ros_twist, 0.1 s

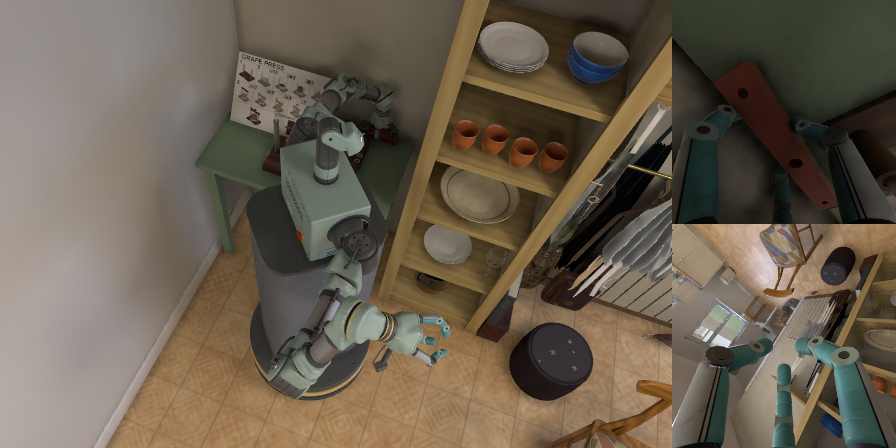R 87 -540 621, 78 -27 -56, 26 96 -11, 30, tips 0 -23 147, 20 11 147, -20 11 147. L 502 552 19, 4 4 -100, -69 -72 -6, 68, tips 0 15 149, 45 -31 150, -47 -31 150. Base. Camera -333 -817 1713, 24 49 -84, 93 -36 6

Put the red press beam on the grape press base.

right_twist: {linear: {x: -0.004, y: 0.001, z: 0.001}, angular: {x: 0.00, y: 0.00, z: 0.00}}
right_gripper: {position: 0.030}
right_thumb: {thumb_x: 0.000, thumb_y: 0.000, thumb_z: 0.000}
right_index: {index_x: 0.000, index_y: 0.000, index_z: 0.000}
right_middle: {middle_x: 0.000, middle_y: 0.000, middle_z: 0.000}
left_twist: {linear: {x: 0.060, y: -0.083, z: -0.001}, angular: {x: 0.00, y: 0.00, z: 0.00}}
left_gripper: {position: 0.053}
left_thumb: {thumb_x: 0.000, thumb_y: 0.000, thumb_z: 0.000}
left_index: {index_x: 0.000, index_y: 0.000, index_z: 0.000}
left_middle: {middle_x: 0.000, middle_y: 0.000, middle_z: 0.000}
cmd_vel: {linear: {x: 0.000, y: 0.000}, angular: {z: 0.01}}
